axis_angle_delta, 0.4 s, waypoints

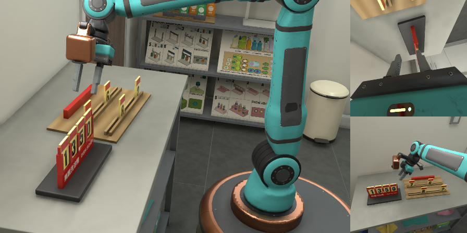R 601 352 175, -4 51 -86, -100 -8 0, 40. Camera 107 1343 673, 21 -86 -46, -96 -28 8

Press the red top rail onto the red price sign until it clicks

position: 7.7 -13.2 -4.5; rotation: 0.44 0.15 -0.89 1.6
